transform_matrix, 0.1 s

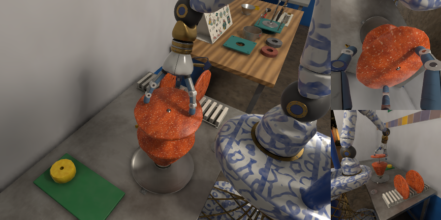R 388 116 321, -9 30 -95, -26 91 31, 142, tips 0 -79 146, 69 40 146, -69 40 147. Base. Camera 173 558 767, 33 -62 -71, -85 -53 7
matrix: -0.962 -0.259 -0.086 0.388 -0.273 0.913 0.302 0.116 0.001 0.314 -0.949 0.321; gripper: 0.142; thumb: 0.000 -0.079 0.146; index: 0.069 0.040 0.146; middle: -0.069 0.040 0.147
base: 0.000 0.000 0.000

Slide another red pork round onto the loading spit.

matrix: -0.962 -0.262 -0.076 0.387 -0.273 0.928 0.255 0.119 0.004 0.266 -0.964 0.322; index: 0.069 0.039 0.147; middle: -0.068 0.040 0.147
